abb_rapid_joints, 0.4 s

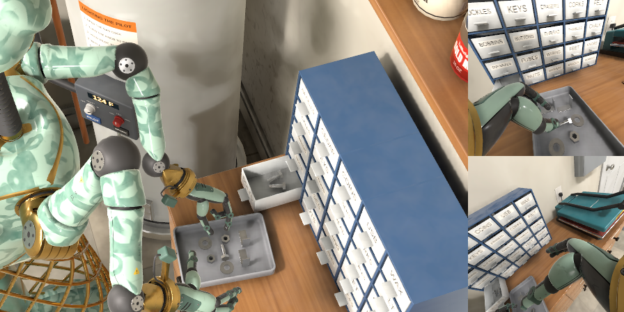R joints 147 -4 -82 133 -92 83 138, 318 -328 312, 54 66 -52, 54 -75 -39, 81, tips 13 -10 103, 18 89 104, 3 90 105. L joints 98 -13 41 92 19 42 -5, 394 -137 71, -1 -59 -81, -100 1 0, 12, tips 12 -22 105, 13 -56 106, 5 -37 62. Torso joints 756. Camera 142 -820 1552, 20 48 -85, 94 -33 3
T_ROB_R: MoveAbsJ [146.6,-3.7,-81.5,132.8,-92.5,82.9,137.9], vmax, fine, tool0;
T_ROB_R: g_MoveTo 80.6;
T_ROB_R: Set_thumb [12.6,-10.3,103.3];
T_ROB_R: Set_index [17.8,89.0,104.3];
T_ROB_R: Set_middle [3.4,89.6,105.3];
T_ROB_L: MoveAbsJ [98.1,-13.1,41.3,92.5,18.7,41.7,-4.8], vmax, fine, tool0;
T_ROB_L: g_MoveTo 11.5;
T_ROB_L: Set_thumb [12.5,-22.1,104.8];
T_ROB_L: Set_index [13.0,-55.8,105.6];
T_ROB_L: Set_middle [5.1,-36.6,62.3];
Set_torso [755.9];

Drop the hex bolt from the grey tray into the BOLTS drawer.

T_ROB_R: MoveAbsJ [146.6,-3.6,-81.5,132.8,-92.4,82.8,137.8], vmax, fine, tool0;
T_ROB_L: MoveAbsJ [91.1,-15.9,43.6,83.2,21.2,40.8,-11.7], vmax, fine, tool0;
T_ROB_L: Set_thumb [12.4,-22.0,105.0];
T_ROB_L: Set_index [12.8,-56.2,105.6];
T_ROB_L: Set_middle [5.1,-36.6,62.4];
